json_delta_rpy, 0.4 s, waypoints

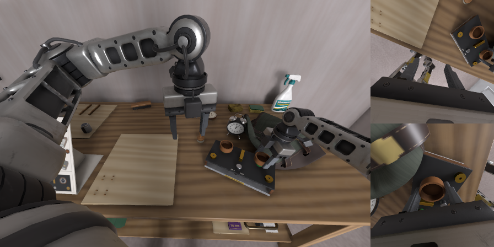R 563 -61 873, -9 15 -98, -86 -51 -1, 57. L 344 166 1085, 0 0 -100, 64 -76 0, 64. Base. Head 30 38. Camera 115 43 1317, 68 40 -62, 50 -87 0

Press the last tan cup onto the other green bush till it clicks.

{"right": {"position": {"x": 0.2, "y": 0.1, "z": -4.3}, "rotation": {"roll": 0.0, "pitch": -0.2, "yaw": 0.0}, "grip": 0.61}, "left": {"position": {"x": -0.2, "y": -0.4, "z": 0.3}, "rotation": {"roll": 0.4, "pitch": 0.1, "yaw": 0.3}}, "base": {"forward": 0.5, "left": 0.1, "turn_left": 0.0}, "head": {"pan": -0.1, "tilt": 0.0}}
